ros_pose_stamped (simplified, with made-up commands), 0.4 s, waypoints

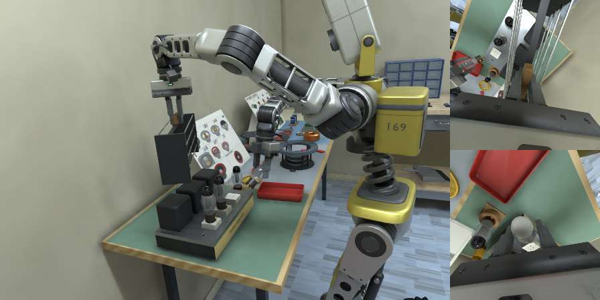R 344 108 129, 8 18 -98, -94 34 -1, 43. L 481 350 373, 0 1 -100, 81 59 0, 14. Base. Camera -163 972 556, 58 -76 -31, -81 -58 -9
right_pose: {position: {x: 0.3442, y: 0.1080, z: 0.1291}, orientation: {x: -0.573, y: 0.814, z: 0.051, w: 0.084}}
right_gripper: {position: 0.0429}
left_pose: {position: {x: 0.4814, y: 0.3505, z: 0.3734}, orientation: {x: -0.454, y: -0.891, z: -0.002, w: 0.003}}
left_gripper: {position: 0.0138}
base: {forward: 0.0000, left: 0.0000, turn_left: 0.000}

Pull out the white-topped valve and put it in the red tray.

right_pose: {position: {x: 0.3163, y: 0.0752, z: 0.1133}, orientation: {x: -0.346, y: 0.918, z: 0.063, w: 0.186}}
right_gripper: {position: 0.0329}
left_pose: {position: {x: 0.4811, y: 0.3505, z: 0.3745}, orientation: {x: -0.454, y: -0.891, z: -0.003, w: 0.003}}
left_gripper: {position: 0.0000}
base: {forward: -0.0002, left: 0.0000, turn_left: 0.000}
